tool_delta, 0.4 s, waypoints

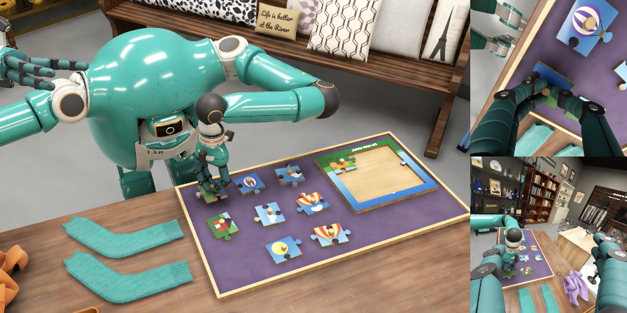R -323 434 752, 98 12 -13, -8 -36 -93, 126, tips 0 -75 146, 12 74 147, -12 74 147. L -69 822 845, -3 100 -2, 80 1 -60, 2, tips 0 10 145, 12 -10 147, -12 -9 146. Base. Camera 873, -1 65 76, 100 2 0

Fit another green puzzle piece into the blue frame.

R500500500500500500500 L554536460473482475498t500496498i500504499m500502499 B500500500
